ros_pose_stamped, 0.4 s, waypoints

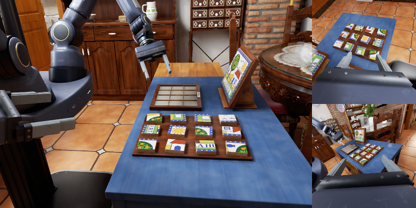R 323 -416 242, 64 74 -23, 73 -67 -14, 110. L 467 47 169, 36 -64 -68, -93 -31 -20, 74. Base. Camera 577 -807 435, -13 90 -41, 99 12 -5
right_pose: {position: {x: 0.3232, y: -0.4162, z: 0.2419}, orientation: {x: -0.735, y: -0.275, z: -0.544, w: 0.297}}
right_gripper: {position: 0.1100}
left_pose: {position: {x: 0.4669, y: 0.0471, z: 0.1691}, orientation: {x: 0.720, y: -0.567, z: 0.369, w: 0.153}}
left_gripper: {position: 0.0740}
base: {forward: 0.0000, left: 0.0000, turn_left: 0.000}

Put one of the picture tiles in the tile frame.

right_pose: {position: {x: 0.3231, y: -0.4168, z: 0.2417}, orientation: {x: -0.735, y: -0.275, z: -0.544, w: 0.297}}
left_pose: {position: {x: 0.5288, y: -0.0789, z: 0.0830}, orientation: {x: 0.644, y: -0.651, z: 0.301, w: 0.267}}
base: {forward: 0.0000, left: -0.0001, turn_left: 0.000}
